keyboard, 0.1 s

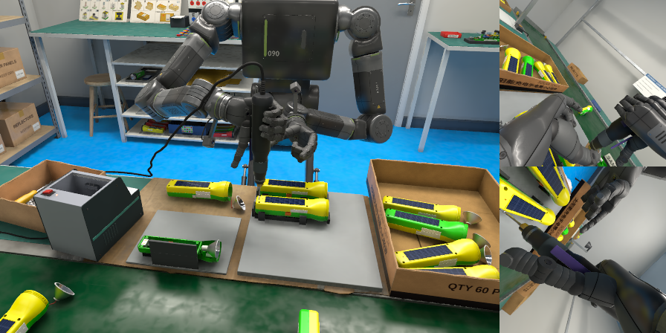R 57 322 673, 38 5 -92, 92 11 39, 19, tips 121 0 33, 20 36 83, 5 32 82, -14 36 82, -26 34 82. L 94 407 799, -61 5 -79, -79 -1 61, 55, tips 15 1 124, 15 -94 126, 6 -44 74, -10 -40 66, -21 -39 59. Camera 1322, 0 50 87, 100 -1 0

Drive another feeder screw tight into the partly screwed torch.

R> d1 f1 s2 x1
